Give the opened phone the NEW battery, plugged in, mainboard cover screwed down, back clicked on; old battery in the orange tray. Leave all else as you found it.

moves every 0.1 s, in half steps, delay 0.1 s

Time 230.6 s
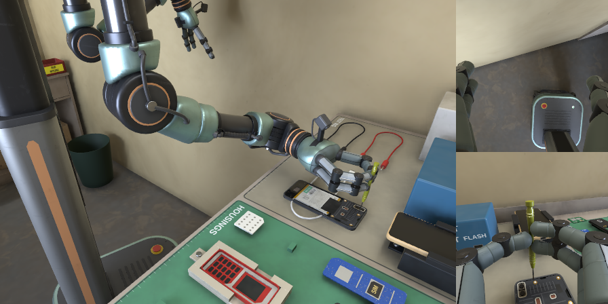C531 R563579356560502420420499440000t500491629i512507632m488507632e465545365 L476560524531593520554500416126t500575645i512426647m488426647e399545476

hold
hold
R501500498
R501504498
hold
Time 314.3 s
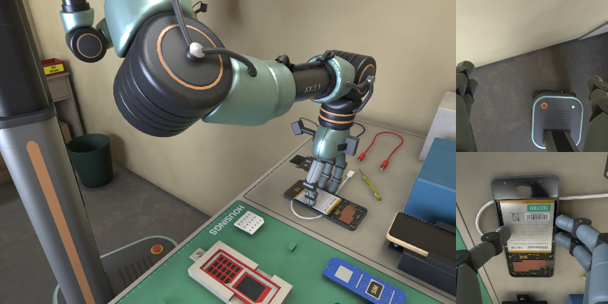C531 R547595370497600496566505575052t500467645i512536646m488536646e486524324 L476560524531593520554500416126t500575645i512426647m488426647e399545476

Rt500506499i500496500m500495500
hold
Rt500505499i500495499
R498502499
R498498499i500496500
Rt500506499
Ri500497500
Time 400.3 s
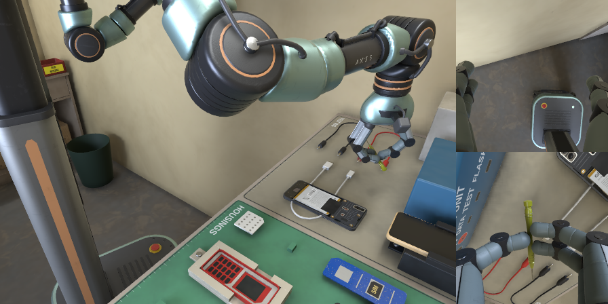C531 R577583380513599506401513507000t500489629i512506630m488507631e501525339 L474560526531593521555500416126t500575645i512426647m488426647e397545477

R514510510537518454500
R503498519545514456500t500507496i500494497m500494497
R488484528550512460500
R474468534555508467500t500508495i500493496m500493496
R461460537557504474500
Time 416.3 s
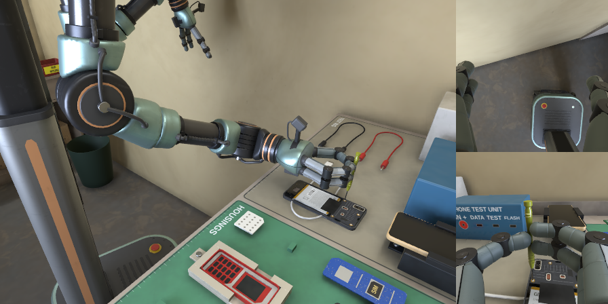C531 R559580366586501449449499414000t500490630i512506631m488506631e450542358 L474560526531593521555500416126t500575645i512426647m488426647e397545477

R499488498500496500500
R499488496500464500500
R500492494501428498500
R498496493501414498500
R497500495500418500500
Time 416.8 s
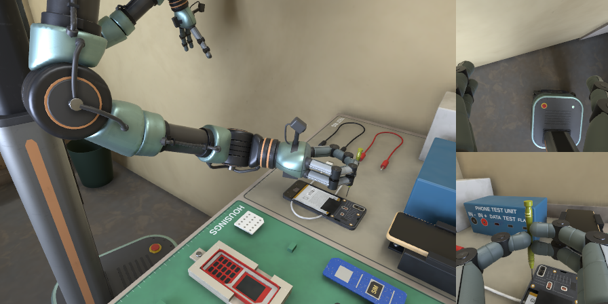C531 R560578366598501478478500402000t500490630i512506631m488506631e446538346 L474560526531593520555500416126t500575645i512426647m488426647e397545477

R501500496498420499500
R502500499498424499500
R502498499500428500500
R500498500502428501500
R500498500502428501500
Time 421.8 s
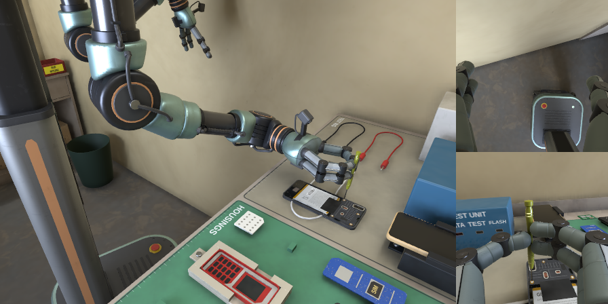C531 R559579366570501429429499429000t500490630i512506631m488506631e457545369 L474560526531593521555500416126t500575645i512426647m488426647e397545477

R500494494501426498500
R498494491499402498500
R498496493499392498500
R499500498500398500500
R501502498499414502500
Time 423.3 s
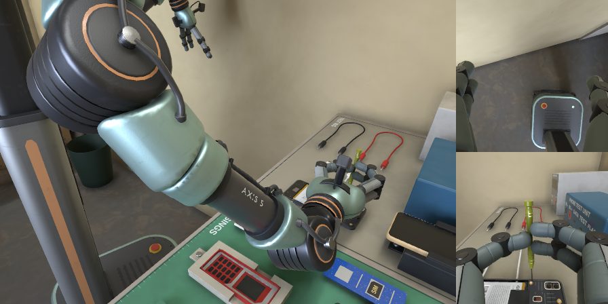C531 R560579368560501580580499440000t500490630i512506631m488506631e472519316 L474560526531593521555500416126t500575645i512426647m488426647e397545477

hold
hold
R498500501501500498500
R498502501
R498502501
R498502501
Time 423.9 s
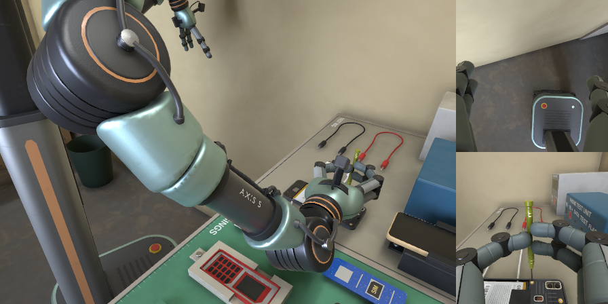C531 R560580368561501580580498439000t500490630i512506631m488506631e472520317 L474560526531593521555500416126t500575645i512426647m488426647e397545477

R498504501t500518487i500484490m500482484
R498504501
hold
R498502499
hold
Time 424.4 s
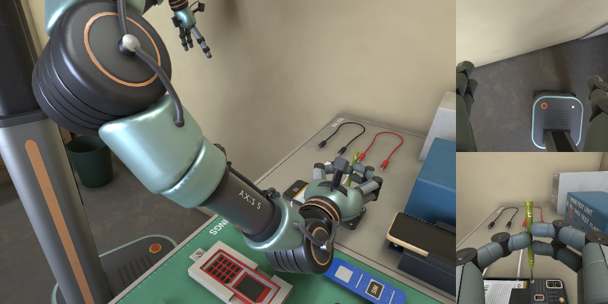C531 R560580368560500580580498440000t500490630i512506631m488506631e472521318 L474560526531593521555500416126t500575645i512426647m488426647e397545477

hold
R498498499
R498496499
hold
hold
R498500499
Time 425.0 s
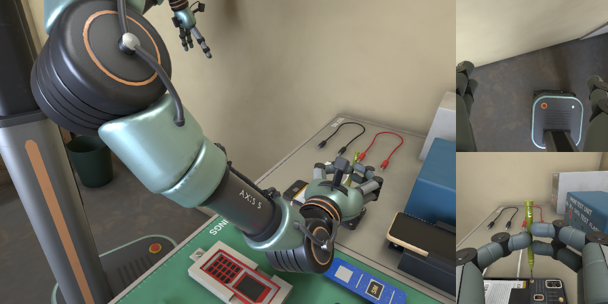C531 R560580368561501580580498439000t500490630i512506631m488506631e472520318 L474560526531593521555500416126t500575645i512426647m488426647e397545477

R498502501
R498502501
hold
R498502499
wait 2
R498498499
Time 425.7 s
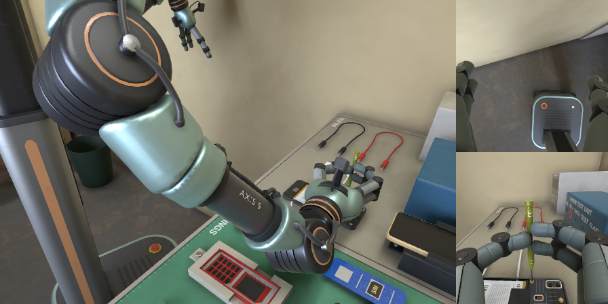C531 R560580368561500580580498440000t500490630i512506631m488506631e472521318 L474560526531593521555500416126t500575645i512426647m488426647e397545477

R498496499
hold
hold
R498500501
R498502501
R498502501
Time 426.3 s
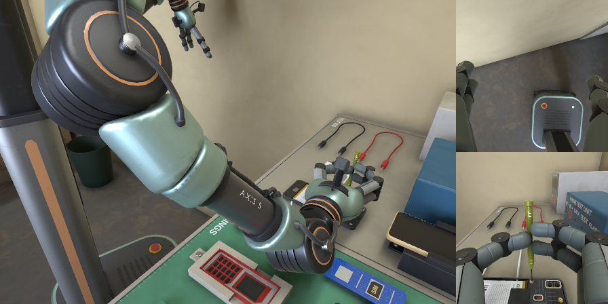C531 R560580368561501580580498439000t500490630i512506631m488506631e472521318 L474560526531593521555500416126t500575645i512426647m488426647e397545477

hold
hold
R496502499500518500500
R492502498500536500500
R490502499500546500500
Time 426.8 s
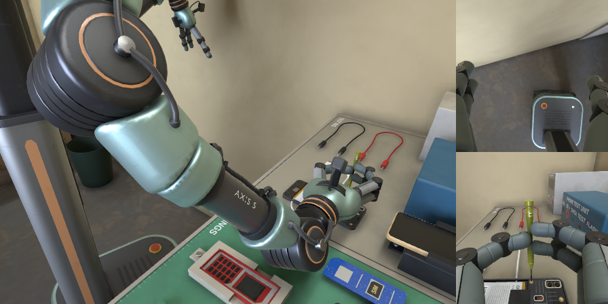C531 R560581368566500575575498434000t500490630i512506631m488506631e471521318 L474560526531593521555500416126t500575645i512426647m488426647e397545477

R492502500498546499500
R496502501498546499500
R496502501500546500500
R496502501499546502500
R496502501499548502500
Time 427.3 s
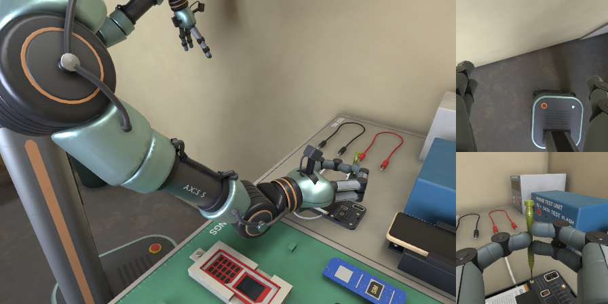C531 R560581367590500543543498410000t500490630i512506631m488506631e458523319 L474560526531593521555500416126t500575645i512426647m488426647e397545477

R496502501499548502500
R496502501500546500500
R496502501500546500500
R495502503500546500500
R495502503499546502500
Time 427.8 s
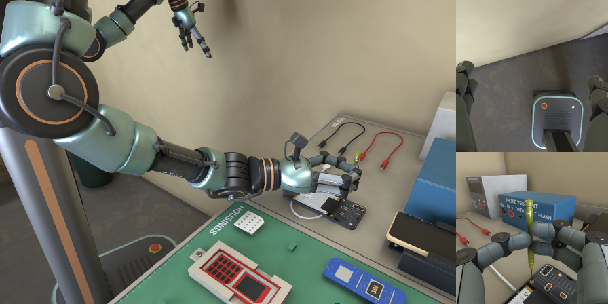C531 R560581367600500503503498400000t500490630i512506631m488506631e448531331 L474560526531593521555500416126t500575645i512426647m488426647e397545477

R498502501501546502500
R498502501502548501500
R497502503500548500500
R497502503499548502500
R498500501499544502500
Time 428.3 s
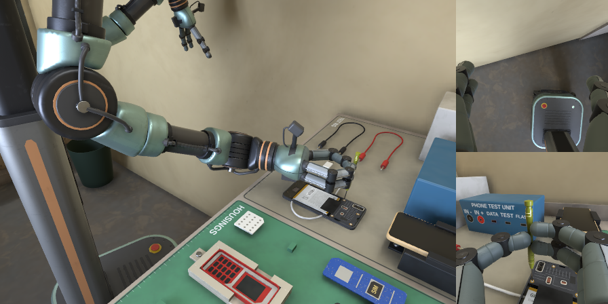C531 R559581366593500463463498407000t500490630i512506631m488506631e447540350 L474560526531593521555500416126t500575645i512426647m488426647e397545477

R498498499501528502500
R498494499502512501500t500517488i500484489
R499490498
R499486498500494500500
R499488496500462500500
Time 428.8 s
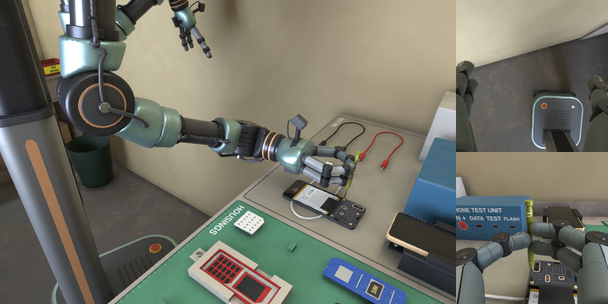C531 R559580366586501448448498414000t500490630i512506631m488506631e450543359 L474560526531593521555500416126t500575645i512426647m488426647e397545477

R499492496501428498500
R498496493501414498500
R500498494500416500500
R501500496500420500500
R501500498500424500500
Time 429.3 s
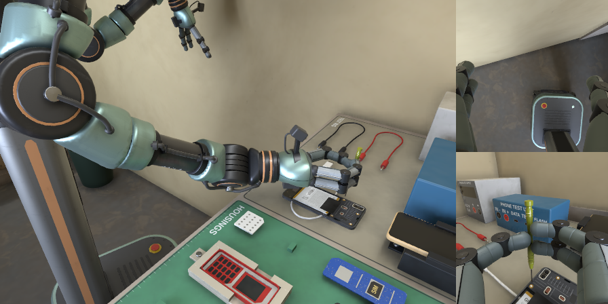C531 R560578367600500507507498400000t500490630i512506631m488506631e447531332 L473560525531593521555500416126t500575645i512426647m488426647e397545477

R500500500500426500500
R502498501500426500500
R502498499500426500500
R502498501500424500500
R501500502500426500500
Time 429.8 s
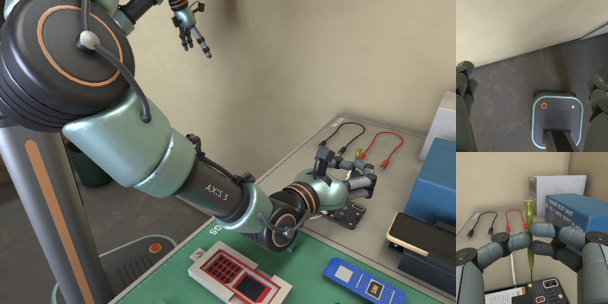C531 R560578367574500567567497426000t500490630i512506631m488506631e464519315 L474560526531593521555500416126t500575645i512426647m488426647e397545477

R499502502499436502500
R498502501499452502500
R495500503499472502500
hold
hold
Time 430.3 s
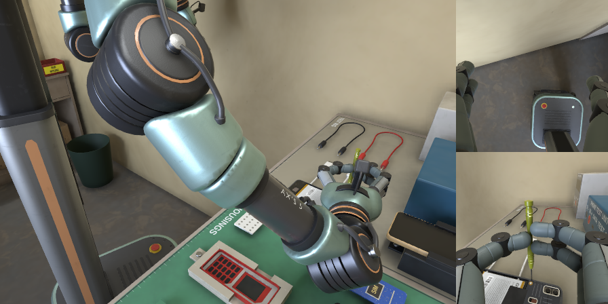C531 R560579368539501592592498461000t500490630i512506631m488506631e481522322 L474560526531593521555500416126t500575645i512426647m488426647e397545477

hold
R498500501
R499504502501500498500
R499504502
R498504501
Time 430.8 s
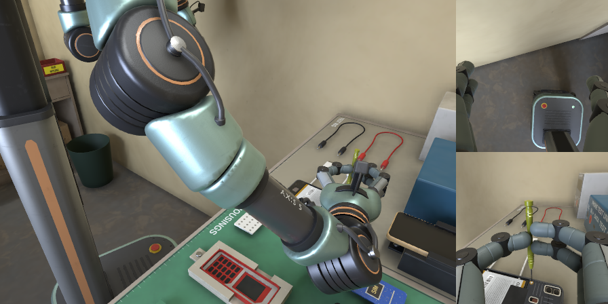C531 R560580368539500592592498461000t500490630i512506631m488506631e481523323 L474560526531593521555500416126t500575645i512426647m488426647e397545477

R498502501
R498502501
R498502499
hold
hold
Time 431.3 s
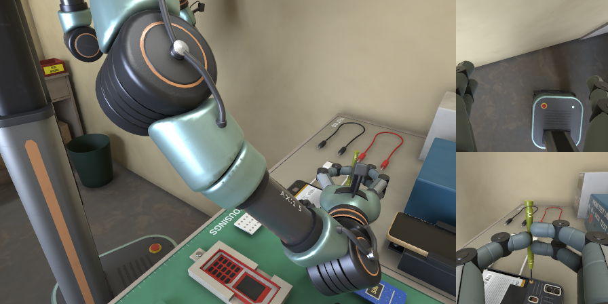C531 R560581368539500592592498461000t500490630i512506631m488506631e482524324 L474560526531593521555500416126t500575645i512426647m488426647e397545477

R494502498500518500500
R492502498500536500500
R490502499498546499500
R492502500498548499500
R494502498500548500500
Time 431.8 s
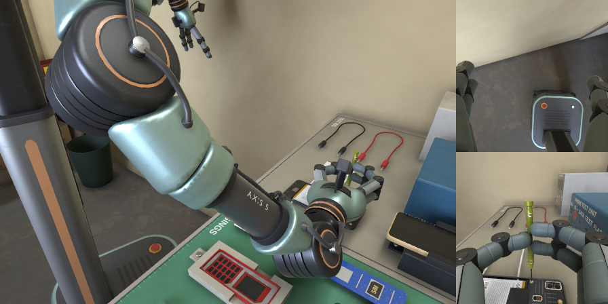C531 R560581368560500580580497440000t500490630i512506631m488506631e474521319 L474560526531593521555500416126t500575645i512426647m488426647e397545477

R496502499501548502500
R496502501499546502500
R494502500499548502500
R494502500500546500500
R496502501500546500500t500517489i500483488
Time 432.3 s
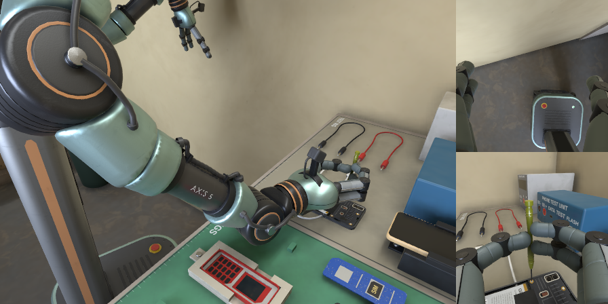C531 R560581368587500549549497413000t500490630i512506631m488506631e460522318 L474560526531593521555500416126t500575645i512426647m488426647e397545477

R496502501499546502500
R496502501499546502500
R496502501500546500500
R496502501500546500500
R498502501499546502500
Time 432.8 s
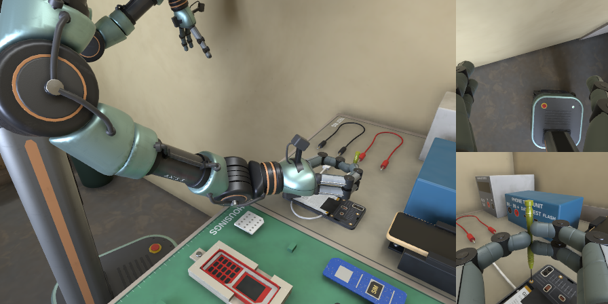C531 R560581367599500511511497401000t500490630i512506631m488506631e450529328 L474560526531593521555500416126t500575645i512426647m488426647e397545477

R498502501499546502500
R497502503500546500500
R497502503500548500500
R498502501502546501500
R498502501501546502500
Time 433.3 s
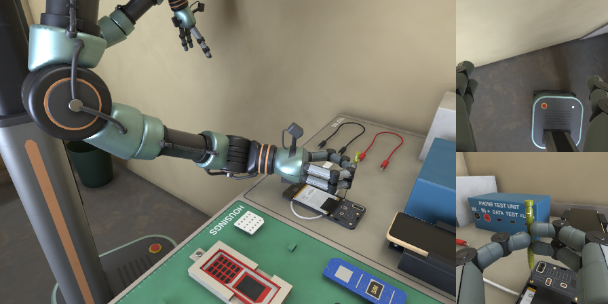C531 R559581367596500471471497404000t500490630i512506631m488506631e446538346 L474560526531593521555500416126t500575645i512426647m488426647e397545477

R498502501501546502500
R497500503499546502500
R498500501500546500500
R499500502500544500500
R500498500502528501500
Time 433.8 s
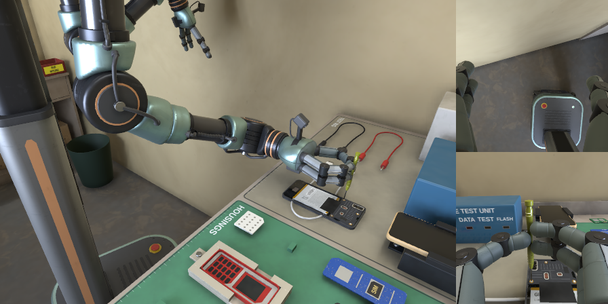C531 R559581366576500436436497424000t500490630i512506631m488506631e453544364 L474560526531593521555500416126t500575645i512426647m488426647e397545477

R499494498502512501500
R497490497
R499486498500494500500
R499490496500462500500
R500494494501426498500
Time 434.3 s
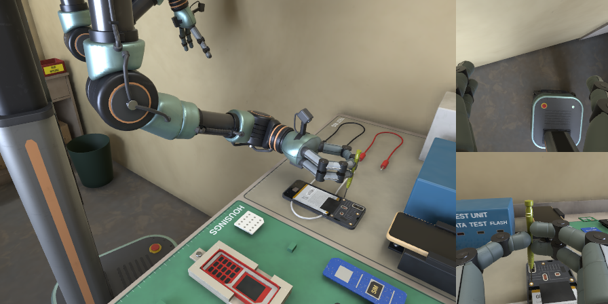C531 R559579366573501432432497427000t500490630i512506631m488506631e457545368 L474560526531593521555500416126t500575645i512426647m488426647e397545477

R498494493499402498500
R497494495499392498500
R499500498500400500500
R501502498499414502500
R502502499499422502500
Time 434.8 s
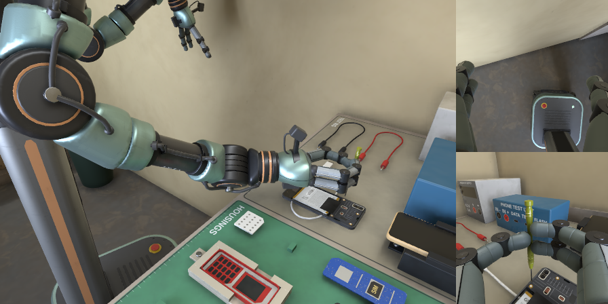C531 R560578367600500507507498400000t500490630i512506631m488506631e447532333 L473560525531593521555500416126t500575645i512426647m488426647e397545477

R502498501500424500500
R500498500500428500500
R501498498500428500500
R500500500500436500500
R499502502501448502500
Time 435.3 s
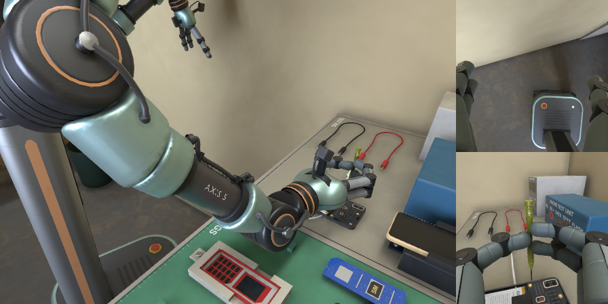C531 R560578367574500567567496426000t500490630i512506631m488506631e464519316 L474560526531593521555500416126t500575645i512426647m488426647e397545477

R497502503501470502500
R497500503500488500500
hold
hold
hold
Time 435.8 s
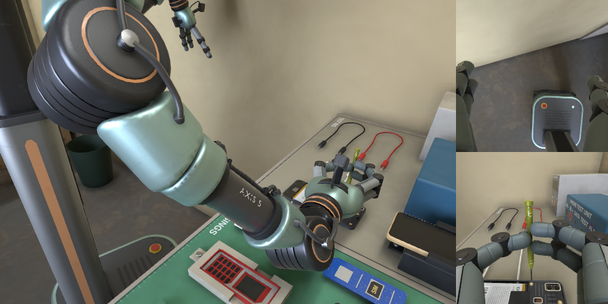C531 R560579368561500580580497439000t500490630i512506631m488506631e472520317 L474560526531593521555500416126t500575645i512426647m488426647e397545477

R498502501
R498504501
R498504501
R498504499
R498504499
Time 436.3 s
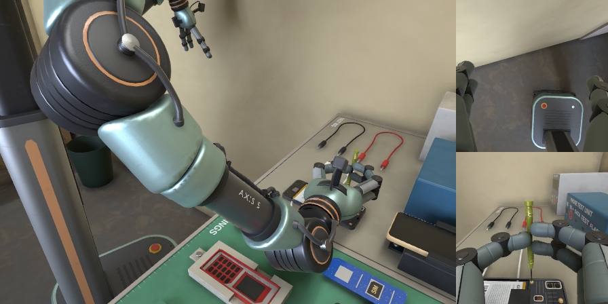C531 R560580368561500580579497439000t500490630i512506631m488506631e471521318 L474560526531593521555500416126t500575645i512426647m488426647e397545477

hold
hold
hold
R496502499500518500500
R494502498500536500500
R492502500499544502500
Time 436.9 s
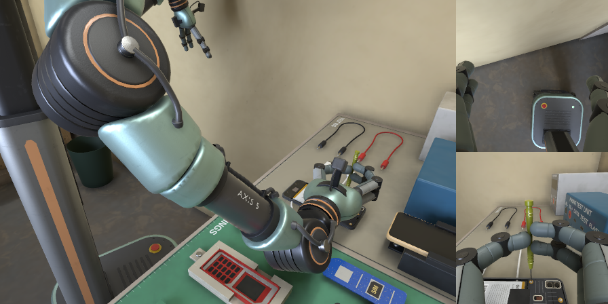C531 R560581368564500577577497436000t500490630i512506631m488506631e470521318 L474560526531593521555500416126t500575645i512426647m488426647e397545477

R494502500498546501500
R496502501498546499500
R496502501500548500500
R494502500500546500500
R496502501499546502500
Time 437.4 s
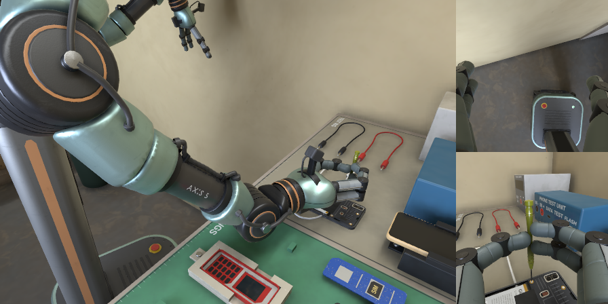C531 R560581368589500546546497411000t500490630i512506631m488506631e458523320 L474560526531593521555500416126t500575645i512426647m488426647e397545477

R496502501499546502500
R496502501500548500500
R496502501500546500500
R498502501499546502500
R498502501499546502500
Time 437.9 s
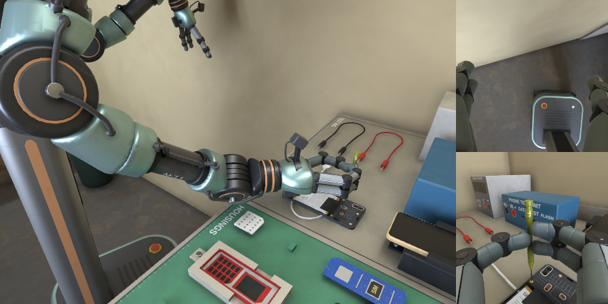C531 R560581367600500507507497400000t500490630i512506631m488506631e448531332 L474560526531593521555500416126t500575645i512426647m488426647e397545477

R498502501500546500500
R496502501500548500500
R498500501501548502500
R497500503501546502500
R498500501499542502500
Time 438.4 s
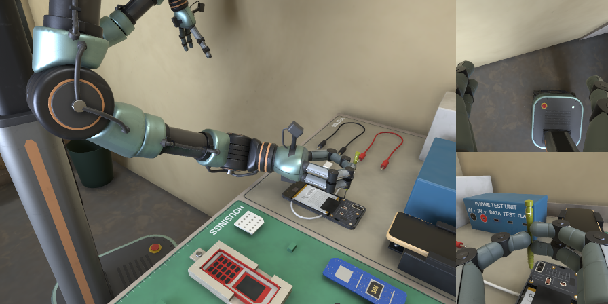C531 R559581366594500467467497406000t500490630i512506631m488506631e446540350 L474560526531593521555500416126t500575645i512426647m488426647e397545477

R498498499500528500500
R498494499
R499490498
R499486498500494500500
R499488496500462500500
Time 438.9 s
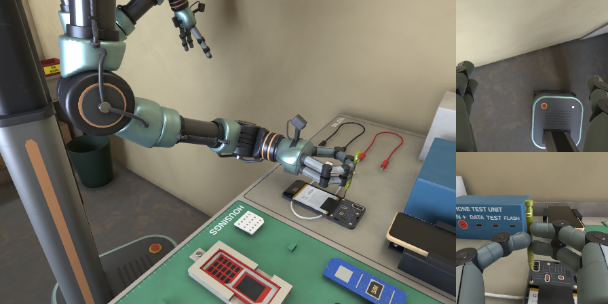C531 R559580366586501448448497414000t500490630i512506631m488506631e450542359 L474560526531593521555500416126t500575645i512426647m488426647e397545477

R500492494501428498500
R498496493501414498500
R499498496500416500500
R501500498500422500500t500517490i500483487m500482483
R502500499500424500500
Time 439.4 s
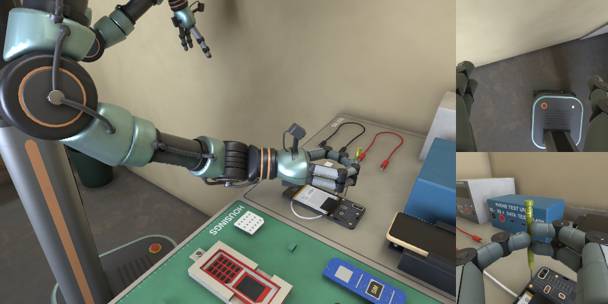C531 R560578367600500501501498400000t500490630i512506631m488506631e447531332 L473560525531593521555500416126t500575645i512426647m488426647e397545477

R502500501500426500500
R502498501500428500500
R500498500500426500500
R502498501500424500500
R502500501500424500500
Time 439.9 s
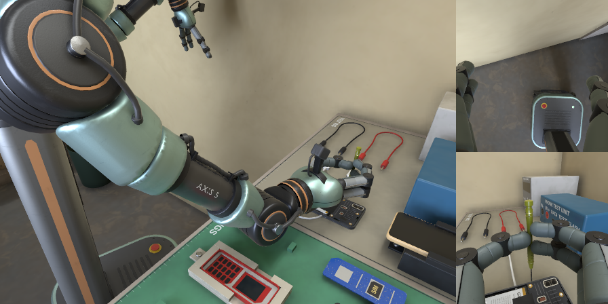C531 R560578368578500562562497422000t500490630i512506631m488506631e464519316 L474560526531593521555500416126t500575645i512426647m488426647e397545477

R499500502499436502500
R497502503499454504500
R495502503499474502500
hold
hold
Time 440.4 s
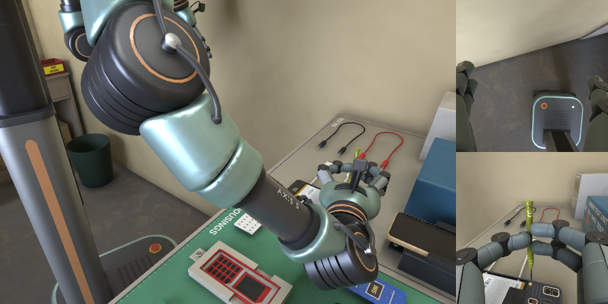C531 R560579368540501592591498460000t500490630i512506631m488506631e481522322 L474560526531593521555500416126t500575645i512426647m488426647e397545477

hold
R498500501
R498502501
R498502501
R498502501
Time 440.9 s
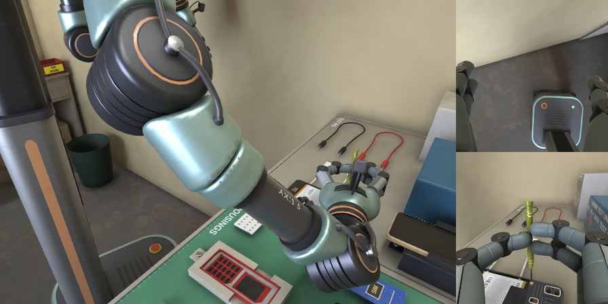C531 R559580369540500592592497460000t500490630i512506631m488506631e481522322 L474560526531593521555500416126t500575645i512426647m488426647e397545477

R498504501
R498504499
hold
hold
hold
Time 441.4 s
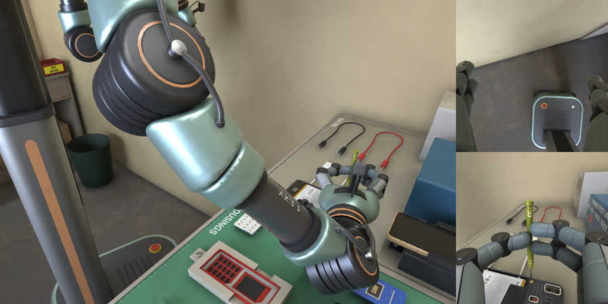C531 R560581369540500592592497460000t500490630i512506631m488506631e482523324 L474560526531593521555500416126t500575645i512426647m488426647e397545477

R496500499500518500500
R494502498500536500500
R490502497498544499500
R492502498498546499500
R494502500500546500500
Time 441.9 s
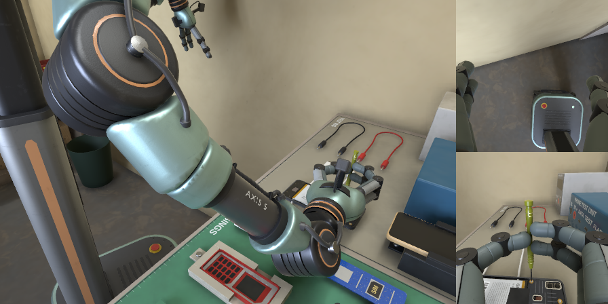C531 R560581368560500580580497440000t500490630i512506631m488506631e473521319 L474560526531593521555500416126t500575645i512426647m488426647e397545477

R496502501500546500500
R496502499500546500500
R496502499499548502500
R496502501499548502500
R494502500500546500500
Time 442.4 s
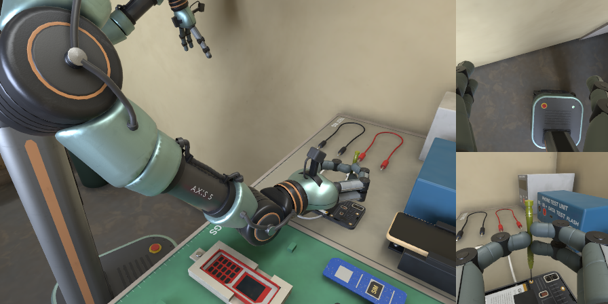C531 R560581368587500550550497413000t500490630i512506631m488506631e460522318 L474560526531593521555500416126t500575645i512426647m488426647e397545477

R496502501500546500500
R496502501499546502500
R496502501499548502500
R496502501500546500500
R498502501500546500500
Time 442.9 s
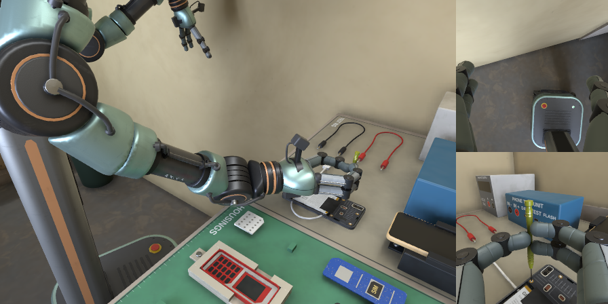C531 R560581367599500511511497401000t500490630i512506631m488506631e449529328 L474560526531593521555500416126t500575645i512426647m488426647e397545477

R498502501499546502500
R498502501499548502500
R498502501500548500500
R497502503500546500500
R497502503499546502500
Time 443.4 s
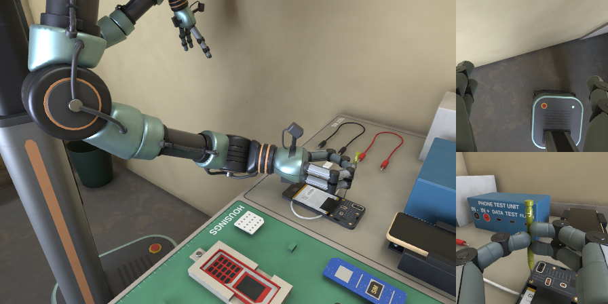C531 R559581367596500471471497404000t500490630i512506631m488506631e446538346 L474560526531593521555500416126t500575645i512426647m488426647e397545477

R498500501501548502500
R498500501502546501500
R498500501500546500500
R499500502500544500500
R500498500500528500500
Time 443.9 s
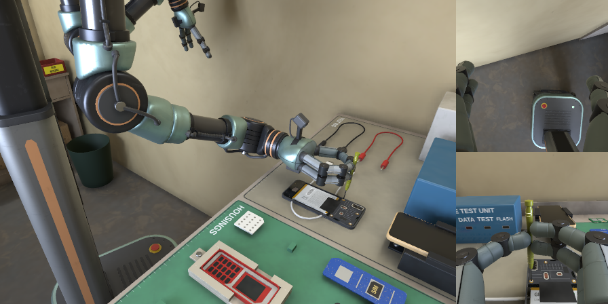C531 R559581366576500435435497424000t500490630i512506631m488506631e453544365 L474560526531593521555500416126t500575645i512426647m488426647e397545477

R498494499
R497490497
R499486498502494501500
R499488496500462500500
R500492494500426500500
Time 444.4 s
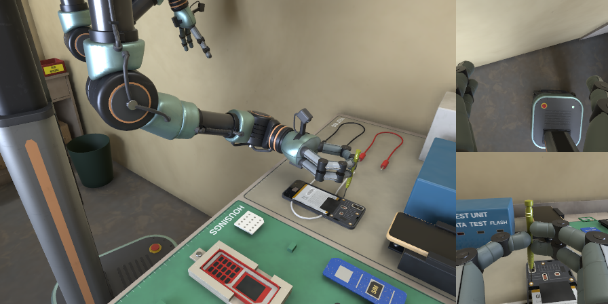C531 R559579366573501432432497427000t500490630i512506631m488506631e457545368 L474560526531593521555500416126t500575645i512426647m488426647e397545477

R498494491501404498500
R498496493501394498500
R499500498500398500500
R500502500499412502500
R502502499500422500500
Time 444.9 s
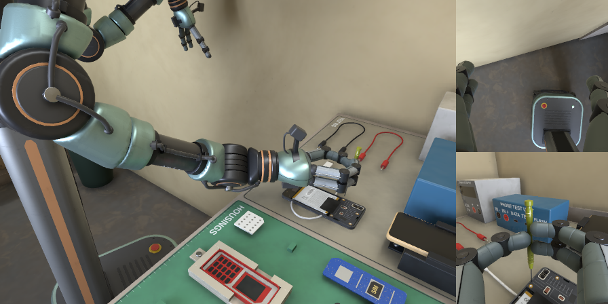C531 R560578367600500508508497400000t500490630i512506631m488506631e447532333 L473560525531593521555500416126t500575645i512426647m488426647e397545477

R502500499500426500500
R502498501500426500500
R500498500500428500500
R500500500500438500500
R499502502499450502500
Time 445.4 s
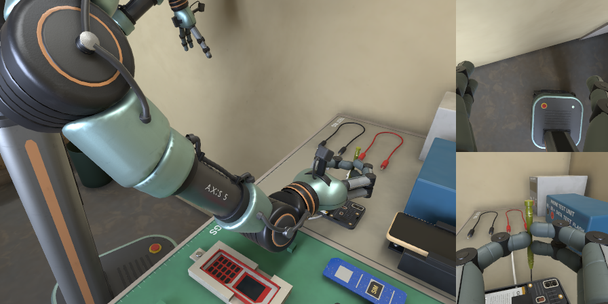C531 R560579368575500567567496426000t500490630i512506631m488506631e464519316 L474560526531593521555500416126t500575645i512426647m488426647e397545477

R497500503499468502500
hold
hold
R498496501
hold
